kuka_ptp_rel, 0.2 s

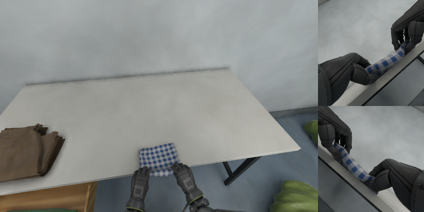R joints 16 44 -88 105 -85 -58 121, 369 -64 818, 69 34 -64, 59 24 77, 1, tips 14 33 104, 17 47 106, 4 46 105, -11 42 102, -23 42 92. L joints -3 32 -70 105 -88 -62 109, 353 47 820, 76 -14 -64, -63 7 -77, 1, tips 14 -36 103, 18 -50 106, 4 -49 105, -11 -46 103, -23 -46 92. Torso joints 782. Base. Head 0 46. Camera 132 0 1454, 70 0 -72, 0 -100 0

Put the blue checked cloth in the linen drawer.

R: PTP_REL {A1 0.96, A2 1.95, A3 1.73, A4 5.61, A5 7.60, A6 2.42, A7 -6.10}
R: GRIP(0.0)
L: PTP_REL {A1 0.07, A2 1.41, A3 1.81, A4 5.65, A5 6.74, A6 2.04, A7 -6.21}
L: GRIP(0.0)
L: SET_thumb({thumb_x 0.0, thumb_y -1.3, thumb_z 0.1})
L: SET_index({index_x -0.4, index_y 1.1, index_z -0.7})
L: SET_middle({middle_x 0.1, middle_y 1.3, middle_z 0.2})
